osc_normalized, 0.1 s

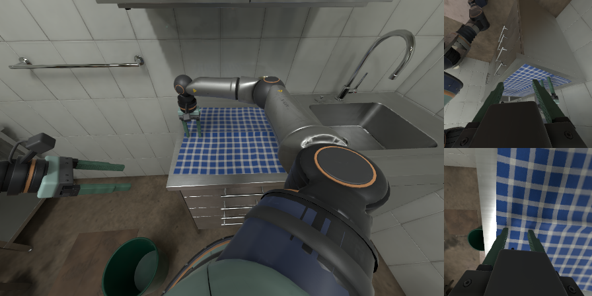R 521 -344 933, -1 0 -100, -73 -68 1, 43. L 429 -34 1052, -16 -69 -71, 98 -20 -2, 63. Head -48 48. Camera 93 -59 1396, 45 -50 -74, -74 -67 0

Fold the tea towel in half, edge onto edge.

[0.000, 0.000, -0.009, 0.000, 0.000, 0.000, -0.07, 0.000, 0.000, 0.000, 0.000, 0.000, 0.000, -0.58, 0.000, 0.000]
